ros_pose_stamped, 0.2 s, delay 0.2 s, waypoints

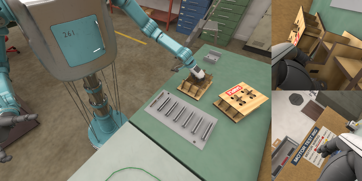R 382 -329 1227, 76 63 16, 65 -76 -4, 96, tips 15 -12 123, 21 106 124, 4 106 125. L 461 554 959, -6 42 -90, -99 -14 0, 2, tips 15 -38 124, 21 -54 125, 4 -55 125. Base. Camera 720 -162 1587, -53 40 -74, 62 78 -2
right_pose: {position: {x: 0.3817, y: -0.3289, z: 1.2271}, orientation: {x: -0.615, y: -0.208, z: -0.710, w: 0.275}}
right_gripper: {position: 0.0960}
right_thumb: {thumb_x: 0.0150, thumb_y: -0.0120, thumb_z: 0.1231}
right_index: {index_x: 0.0212, index_y: 0.1056, index_z: 0.1242}
right_middle: {middle_x: 0.0040, middle_y: 0.1063, middle_z: 0.1253}
left_pose: {position: {x: 0.4606, y: 0.5542, z: 0.9587}, orientation: {x: -0.736, y: 0.641, z: 0.165, w: 0.143}}
left_gripper: {position: 0.0019}
left_thumb: {thumb_x: 0.0153, thumb_y: -0.0380, thumb_z: 0.1241}
left_index: {index_x: 0.0213, index_y: -0.0544, index_z: 0.1255}
left_middle: {middle_x: 0.0042, middle_y: -0.0554, middle_z: 0.1251}
base: {forward: 0.0000, left: 0.0000, turn_left: 0.000}

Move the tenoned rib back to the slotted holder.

right_pose: {position: {x: 0.3816, y: -0.3290, z: 1.2270}, orientation: {x: -0.615, y: -0.208, z: -0.710, w: 0.275}}
left_pose: {position: {x: 0.4605, y: 0.5537, z: 0.9656}, orientation: {x: -0.736, y: 0.641, z: 0.159, w: 0.152}}
left_gripper: {position: 0.0000}
left_thumb: {thumb_x: 0.0163, thumb_y: -0.0468, thumb_z: 0.1212}
left_index: {index_x: 0.0207, index_y: -0.0477, index_z: 0.1229}
left_middle: {middle_x: 0.0043, middle_y: -0.0545, middle_z: 0.1244}
base: {forward: 0.0001, left: -0.0005, turn_left: -0.001}
